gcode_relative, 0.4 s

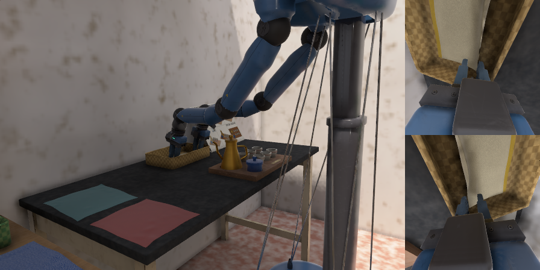R 674 -97 849, 27 1 -96, 96 0 27, 24. L 675 99 849, 27 0 -96, -96 1 -27, 24. Base. Camera -400 1276 1255, 59 -78 -18, -80 -60 -3

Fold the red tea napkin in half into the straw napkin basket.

T1 G91 G1 X-5.7 Y0.0 Z34.6 A0.0 B2.3 C0.0 S28.0
T2 G91 G1 X-6.3 Y0.0 Z34.2 A0.0 B1.9 C0.0 S28.0
